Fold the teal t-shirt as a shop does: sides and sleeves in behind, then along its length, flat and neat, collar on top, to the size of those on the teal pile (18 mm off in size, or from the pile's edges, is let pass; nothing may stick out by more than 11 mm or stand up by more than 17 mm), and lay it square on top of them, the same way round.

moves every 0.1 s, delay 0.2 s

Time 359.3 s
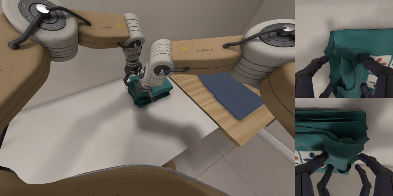C552 R491601341476584549412502453062t500460646i500539647e557524292 L481601357495598517588496547064t500541646i500460647e451517302 E506552

R500494499 L499494498
R500492498 L499492498t500498499
R499491498 L499492497t500499499
R499490498 L499491497t500501500
R500490498 L499490498
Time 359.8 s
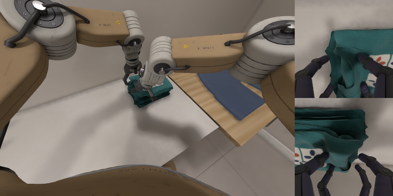C552 R491599341476584549412502453062t500460646i500539647e557523292 L481599357495598517588496547061t500538646i500460647e451516302 E506552

R500490498 L499489498
R500490499 L499490498
R499490499 L499491497
R499491498 L499491498
R500492498 L499492498
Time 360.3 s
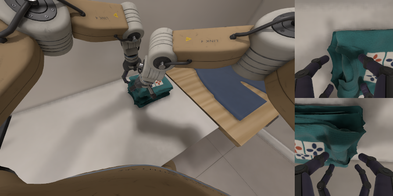C552 R490594340476584549412502453062t500460646i500539647e556520292 L480594356495598517588496547063t500539646i500460647e450513301 E506552

R500493498 L499494498
L499496497
R500498499
hold
hold
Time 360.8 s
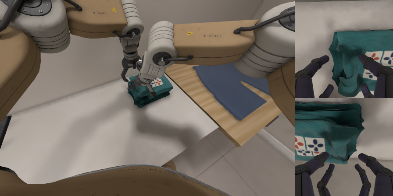C552 R490591340476584549412502453062t500460646i500539647e556518291 L480591356495598517588496547063t500539646i500460647e450512301 E506552

L497499497501500498500
L494498495502500495500
L491498494503500494500
L490498493504500493500
L490498493504500492500
L490498492504500491500
